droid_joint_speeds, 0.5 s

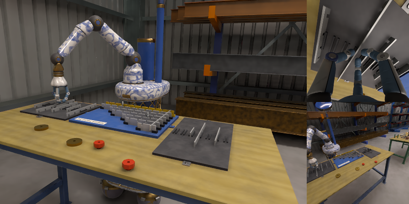R joints 38 44 3 96 -3 41 -123, 463 -294 897, 0 0 -100, 1 100 0, 19, tips 0 -18 147, 15 9 146, -15 9 146. Torso joints 589. Base. Camera 1424 710 1207, -90 -36 -23, -38 93 3

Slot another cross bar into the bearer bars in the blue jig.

[0.00, 0.05, 0.00, -0.01, -0.01, -0.05, 0.00, 0.87, 0.000, 0.000, 0.000, 0.000, 0.000, 0.000, 0.000, 0.000, 0.000, 0.000, 0.000, 0.000, 0.000]
